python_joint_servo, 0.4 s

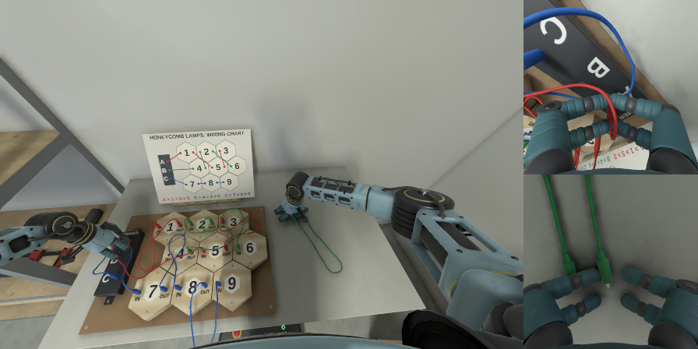R joints 61 32 -93 77 68 -67 -57, 487 -160 -7, 1 1 -100, -30 95 0, 23, tips 18 -19 109, 19 19 109, -19 20 109, -19 -20 109. L joints 72 86 -105 96 -86 47 51, 397 452 55, 14 -15 -98, 71 71 -1, 0, tips 19 4 110, 19 -6 110, -19 -8 108, -19 9 108. Torso joints 772. Base. Head -5 48. Camera 130 -6 671, 67 -6 -74, -9 -100 0
right.servo_j([1.063, 0.559, -1.617, 1.347, 1.193, -1.163, -1.002])
right.gripper.move(0.023)
right.move_thumb(0.018, -0.019, 0.109)
right.move_index(0.019, 0.019, 0.109)
right.move_middle(-0.019, 0.020, 0.109)
right.move_ring(-0.019, -0.020, 0.109)
left.servo_j([1.248, 1.504, -1.833, 1.674, -1.499, 0.825, 0.883])
left.gripper.move(0.000)
left.move_thumb(0.019, 0.004, 0.110)
left.move_index(0.019, -0.006, 0.110)
left.move_middle(-0.019, -0.008, 0.108)
left.move_ring(-0.019, 0.009, 0.108)
torso.move(0.772)
base.move(0.000, 0.000, 0.000)
head.move(-0.087, 0.837)

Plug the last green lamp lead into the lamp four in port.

right.servo_j([1.060, 0.561, -1.617, 1.346, 1.191, -1.156, -1.005])
right.gripper.move(0.027)
right.move_thumb(0.018, -0.022, 0.111)
right.move_index(0.019, 0.020, 0.111)
right.move_middle(-0.019, 0.019, 0.109)
right.move_ring(-0.019, -0.019, 0.109)
left.servo_j([1.255, 1.515, -1.824, 1.690, -1.509, 0.845, 0.893])
left.move_thumb(0.019, -0.002, 0.105)
left.move_index(0.019, 0.003, 0.104)
left.move_middle(-0.019, -0.001, 0.105)
left.move_ring(-0.019, 0.001, 0.104)
